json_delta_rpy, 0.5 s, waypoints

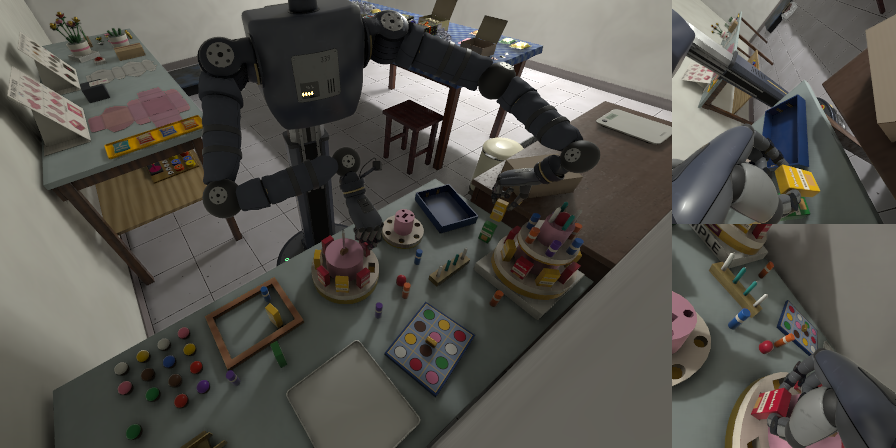R 440 0 88, 6 -19 -98, 95 30 0, 15, tips 15 26 124, 16 68 125, 6 44 63, -10 42 56, -22 41 51. L 477 418 106, 8 -16 -98, 91 41 1, 15, tips 15 -26 124, 15 -67 125, 7 -44 68, -10 -40 60, -21 -39 54. Base. Camera 936 -235 740, -66 21 -73, 35 94 -5

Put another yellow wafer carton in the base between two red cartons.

{"right": {"position": {"x": -0.6, "y": 0.7, "z": 4.7}, "rotation": {"roll": 0.1, "pitch": 0.0, "yaw": 0.0}, "grip": 0.23, "thumb": {"thumb_x": -0.1, "thumb_y": -5.9, "thumb_z": 0.1}, "index": {"index_x": -0.2, "index_y": 6.0, "index_z": 0.1}, "middle": {"middle_x": 0.0, "middle_y": 0.0, "middle_z": -0.1}, "ring": {"ring_x": 0.0, "ring_y": -1.0, "ring_z": 0.0}, "little": {"little_x": 0.3, "little_y": 0.0, "little_z": -0.1}}, "left": {"position": {"x": -17.2, "y": -90.8, "z": 65.6}, "rotation": {"roll": -1.3, "pitch": -1.4, "yaw": 8.4}, "grip": 0.01, "thumb": {"thumb_x": 0.9, "thumb_y": -12.3, "thumb_z": -3.0}, "index": {"index_x": 1.6, "index_y": 11.7, "index_z": -2.9}, "middle": {"middle_x": 0.0, "middle_y": 0.0, "middle_z": -4.5}, "ring": {"ring_x": 0.0, "ring_y": -1.0, "ring_z": -3.0}, "little": {"little_x": -0.2, "little_y": -1.3, "little_z": -3.0}}}
